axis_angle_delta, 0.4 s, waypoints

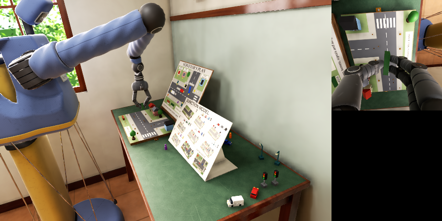R 571 82 190, -3 2 -100, -100 6 3, 10, tips 0 -17 176, 15 15 178, -15 14 178. Base. Camera 384 -1256 702, 23 89 -39, 95 -29 -10

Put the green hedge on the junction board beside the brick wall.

position: -9.6 8.7 -7.1; rotation: 0.26 -0.17 0.95 6.6; gripper: 0.0; thumb: 0.0 0.6 -0.2; index: 0.0 -0.5 -0.2; middle: 0.0 -0.6 -0.2
base: 0.0 0.0 0.0
